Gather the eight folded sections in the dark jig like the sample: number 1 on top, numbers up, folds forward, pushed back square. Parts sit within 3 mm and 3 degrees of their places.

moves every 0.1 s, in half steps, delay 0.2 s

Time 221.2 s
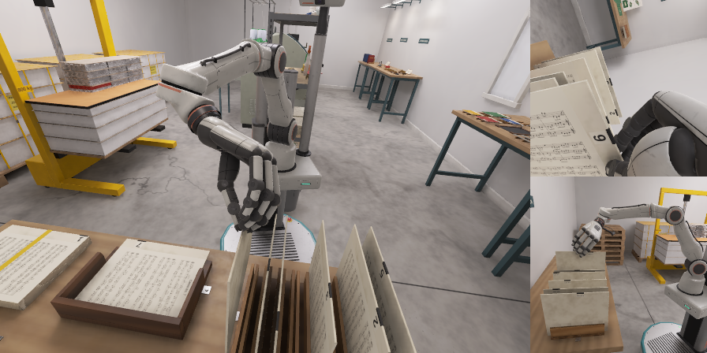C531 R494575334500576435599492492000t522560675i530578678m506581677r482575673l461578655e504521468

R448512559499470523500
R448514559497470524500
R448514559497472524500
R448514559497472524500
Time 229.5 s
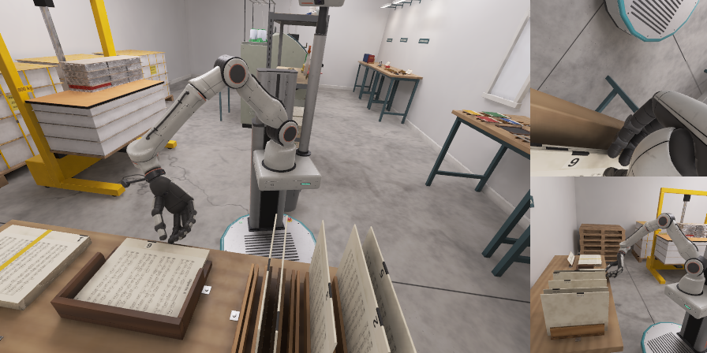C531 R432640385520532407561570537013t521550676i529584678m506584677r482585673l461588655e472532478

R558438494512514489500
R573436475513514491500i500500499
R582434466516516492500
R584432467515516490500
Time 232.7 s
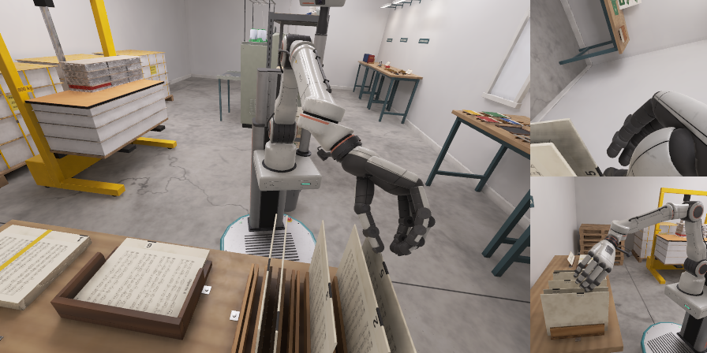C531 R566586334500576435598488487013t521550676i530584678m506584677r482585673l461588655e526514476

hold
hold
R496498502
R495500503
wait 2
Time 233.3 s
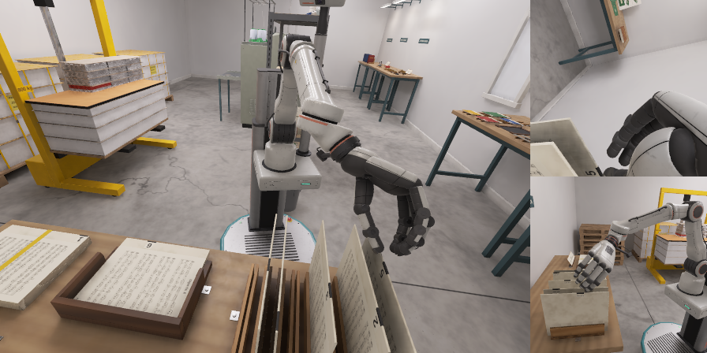C531 R566586334501576435598488487013t521550676i530584678m506584677r482585673l461588655e526514476

hold
R497508490
R493522479
R492536468
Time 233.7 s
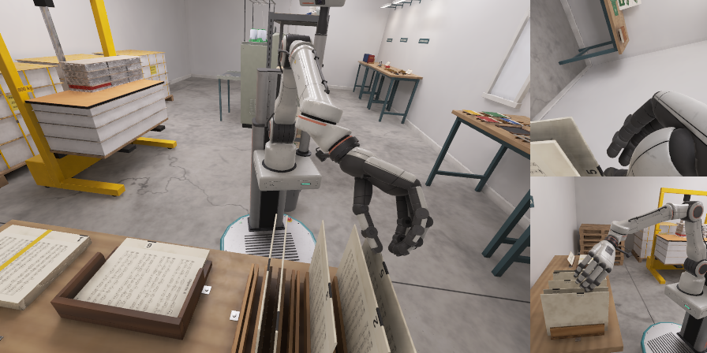C531 R566587334501576435598488487013t521550676i530584678m506584677r482585673l461588655e526514476

R492540463
R494536467
R495526478
R495510491
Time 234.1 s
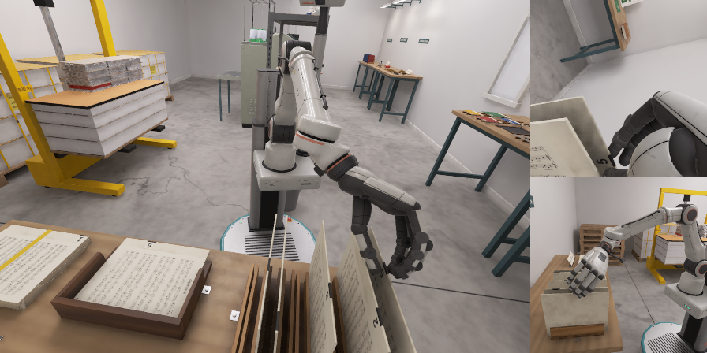C531 R564595326501576435598488487013t521550676i530584678m506584677r482585673l461588655e526518468

R497502499
Rt500498501
Rt500497501
hold
Rt501501500i499498500m500498500r500497500l500496500
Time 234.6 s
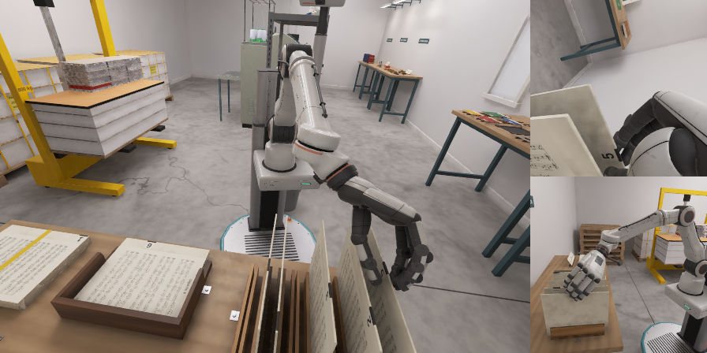C531 R564597324500576435598488487012t521550676i530584678m506584677r482585673l461588655e526520464

Rt501504500i499496500m500496500r500495500l500494500
R497500499i500496500r500495500l500494500
Rt500504500i500496500m500496500r500495500l501494500
Rt500503500i500496500m500496500r500495500l501494500
R498498501t500503500i500496500m500496500r500495500
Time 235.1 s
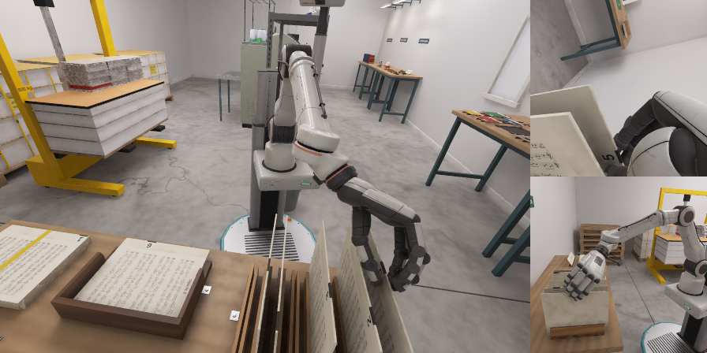C531 R564598323500576435598488487005t522554676i530580678m506580677r482580673l460582655e526520464

Rt500499500i500496500m500501500
R499500498t500501500m500499500r500497500
R499498498t501513496i500495498m500497499l500499500
R500486500t503525490i499490495m500493497
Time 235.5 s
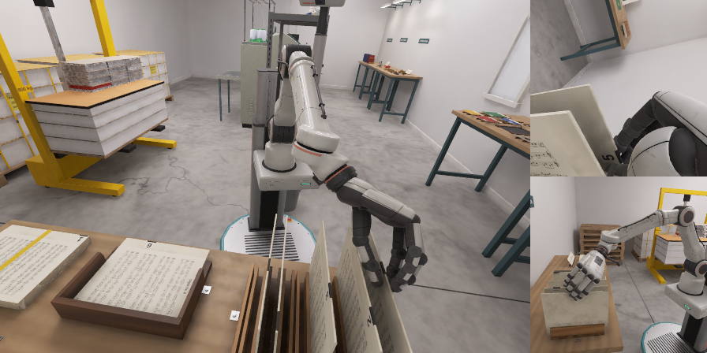C531 R564598323501576435598488487002t521554677i530577678m506579678r482575673l461577655e526520464

R498466501t504534486i499485493m500491496
R498436501t503531486m501490495
R499412503t503530487i499483493
R499396503r501495498
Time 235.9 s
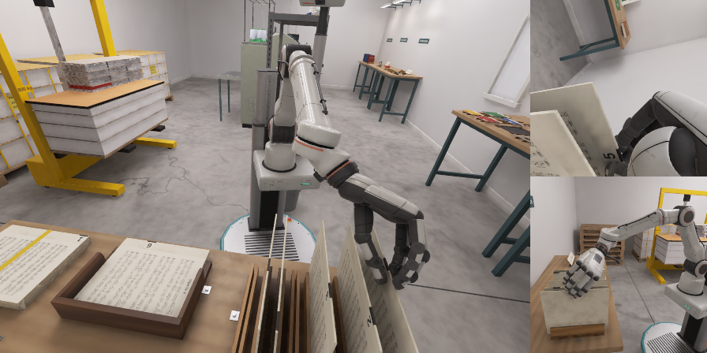C531 R564593323501576435598488487000t522558676i530576678m505579678r482573673l461576655e526520464

R498390501
R498388501
R498386501
R498388501r500501500
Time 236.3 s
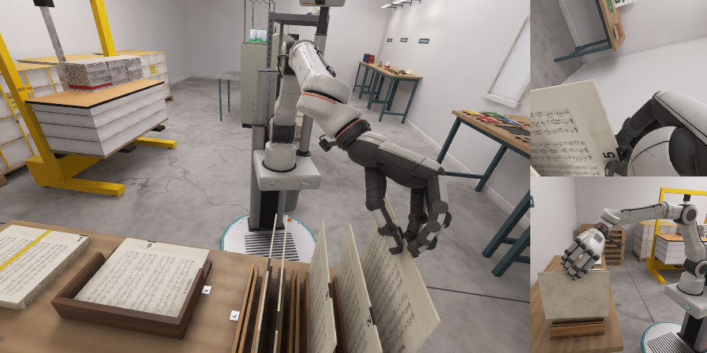C531 R564571323501576435598488487000t522558676i531577678m506578678r483569671l461576655e526518467

R498390501
R496394502
R491402505500500500500
R473428517500494504500
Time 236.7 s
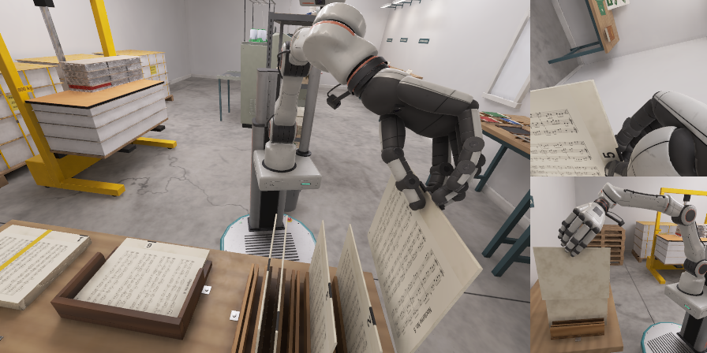C531 R564547323501576435598488487000t522558676i531577678m506578678r483570671l461576655e526519466

R450456529501486511500
R427478541499480516500
R410494552499476519500
R404502557500474521500
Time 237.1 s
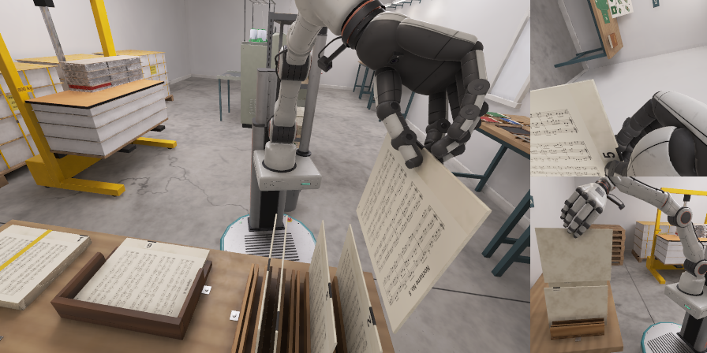C531 R556533327501576435600494494000t522558676i531577678m506578678r483570671l461576655e524521462

R404504557500474522500
R405504556500474521500
R404504557500474521500t503529488m500490495r500499500
R404504557500476521500
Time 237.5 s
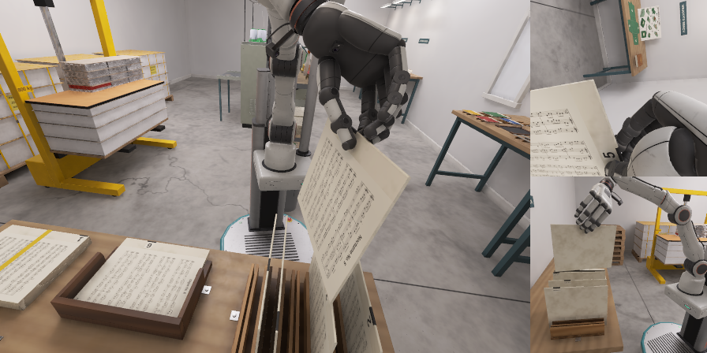C531 R535534339501575434599510513000t522558676i531577678m506578678r483570671l461576655e518519466

R406506558498476522500
R405506559496474522500
R406506558495474521500
R406512558495474521500
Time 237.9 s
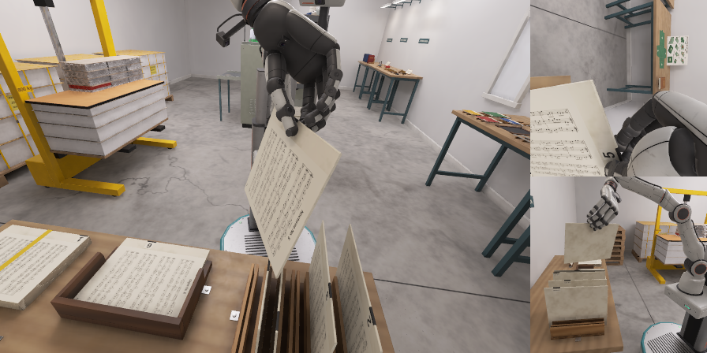C531 R514534351503572431591526531000t522558676i531577678m506578678r483569671l461576655e512518470

R406518558493472522500
R408526557491472521500
R412536555489472522500
R417544553488472520500i497481492r500501500
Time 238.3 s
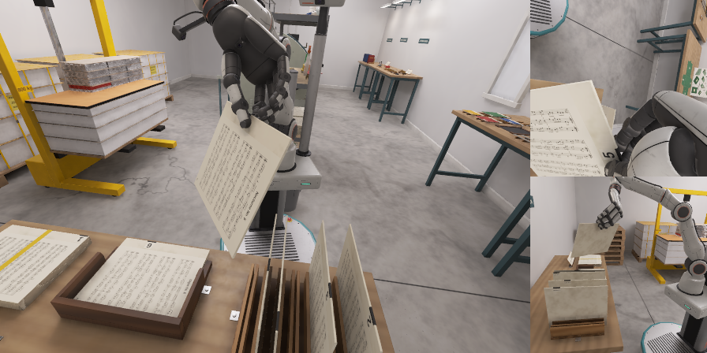C531 R493537363506568427578542546000t522558676i531577678m506578677r483569671l461576655e508516476

R421552551488472520500
R424562549485472519500
R431566545482472518500
R433576544482472518500
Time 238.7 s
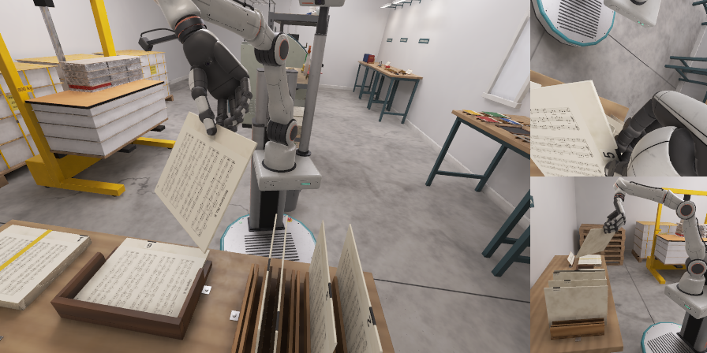C531 R475547373513561422560558556000t522558676i529577678m506577677r483569671l461576655e506513484

R438580542482472518500
R441586538482472516500
R441588538481472515500
R440590536480474513500
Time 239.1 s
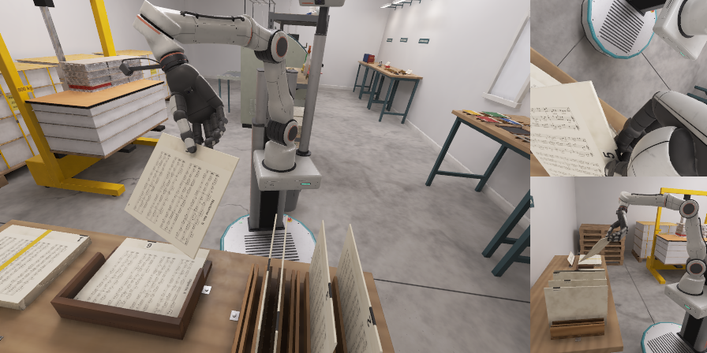C531 R460563381524552418539572557000t522558676i529577678m506577677r483569671l461576655e506511490

R440590536479474511500
R440590536479474511500
R440590536477474512500
R445584533478476509500
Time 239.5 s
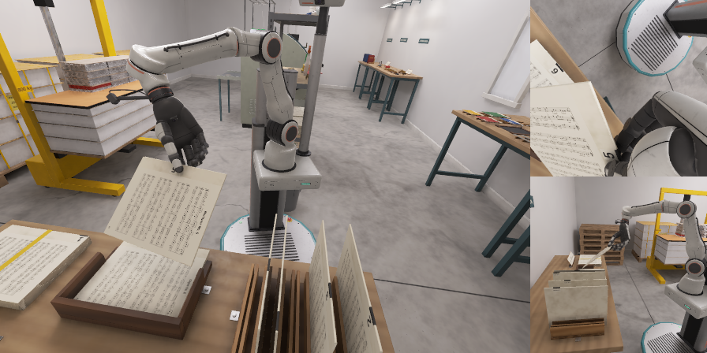C531 R447583389538541417520584551000t522558676i529577678m506577677r483569670l461576655e500512491

R451576528480478506500
R466554520485484506500
R480534513491492505500
R492514506496498502500t502529488m501492497
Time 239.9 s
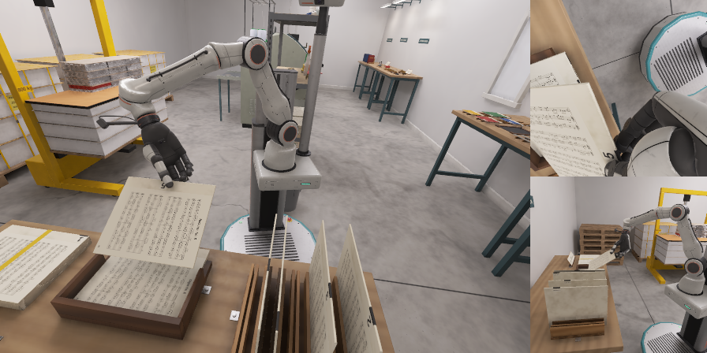C531 R436600395552530420508591540000t522558676i529578678m506576677r483569670l461576655e488518489

R501504502498500501500
hold
hold
hold
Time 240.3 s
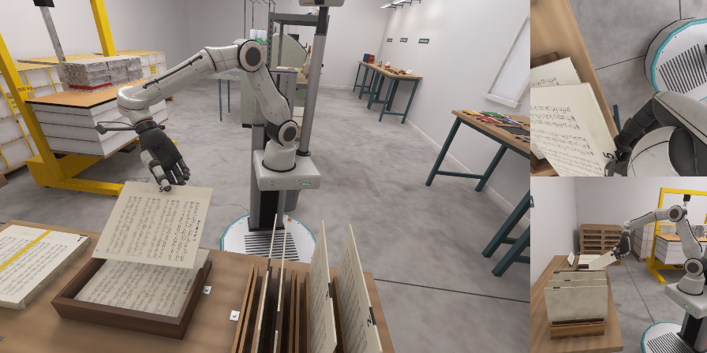C531 R434603396554528421505593537000t522558676i529577678m506576677r483569671l461576655e485520488

hold
R504496498
hold
hold
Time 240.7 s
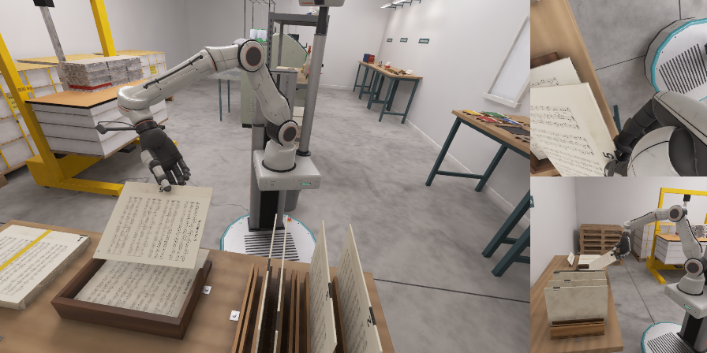C531 R434603396554529421505593537000t522558676i529577678m506576677r483570671l461576655e485519488

R503498501
hold
hold
R501506493499500503500
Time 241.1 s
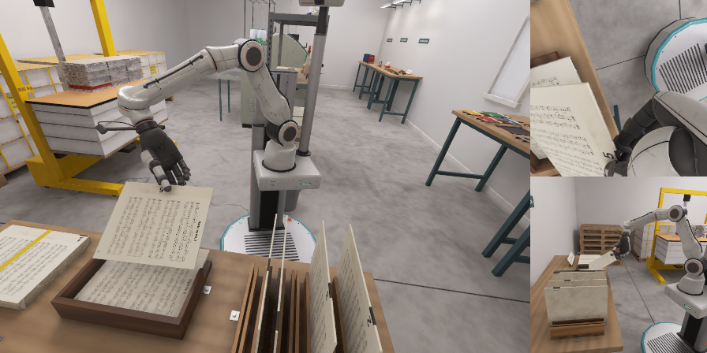C531 R434603396554529421505593537000t522558676i529577678m506576677r483570671l461576655e485519488

R499518485498502505500t501529487m500494496
R496540475498502505500
R494560471499502507500
R497578486498502505500
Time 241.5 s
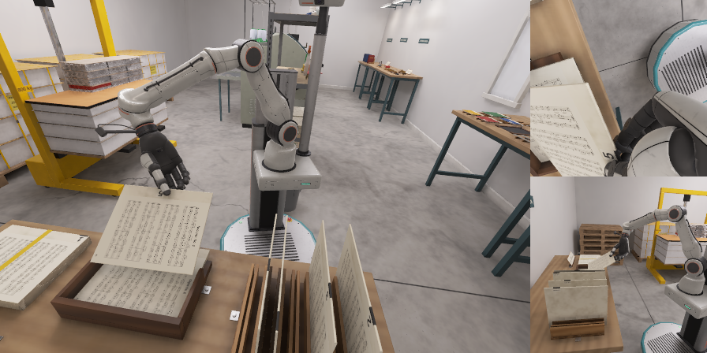C531 R433606393553530420503593537000t522558676i529577678m506576677r483570671l461576655e485520487

R503586505495502503500
R505596518488502502500
R507600521483502502500
R505592518484502504500
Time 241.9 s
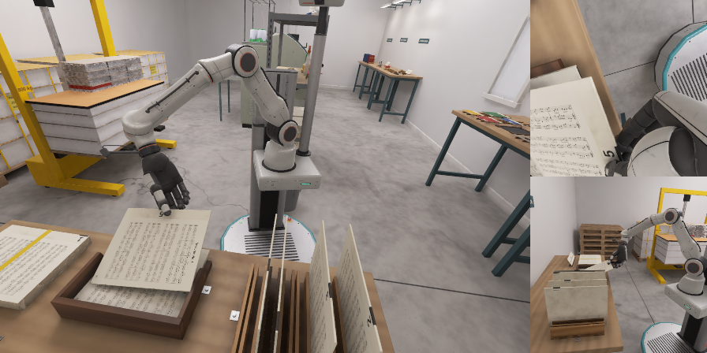C531 R433624391552528420501594534000t522559676i529578678m506577677r483570671l461576655e480524483

R503576510486502503500t501527488i499479491m500491496r500498499
R503552505
R504532503i499481492r501494497
R503514501501502502500
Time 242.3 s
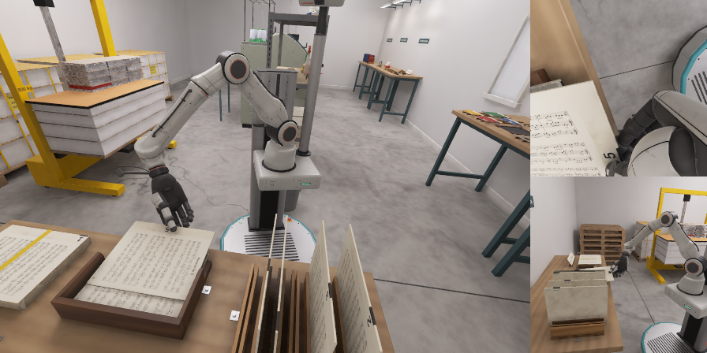C531 R433642393552519417500598522000t521558676i529576678m506579678r482573673l461576655e473530482

hold
hold
hold
Rt501514495i500491497m501495498r501497498
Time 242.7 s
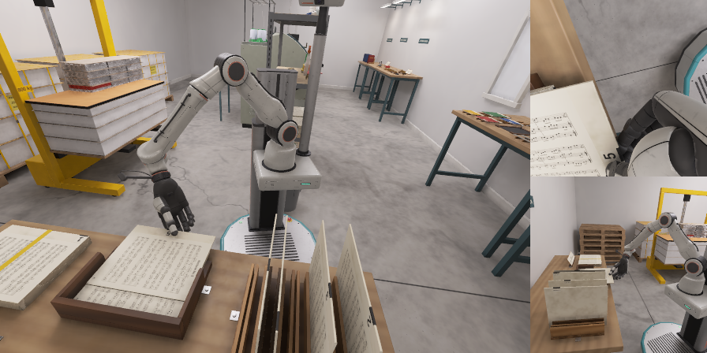C531 R433645393551519416499598521000t520558676i528576678m505579678r482574673l461576655e471531481

R503500501t500501500i500499500m500499500r500499500
R503500501502500499500t500499500i500501500m500501500r500501500l500501500
R501500502t500499500i500501500m500502500r500502500l500502500
R501500502t500498499i500502499m500502499r500503500l500503500
Rt500498499i500502499m500502499r500504500l500504500
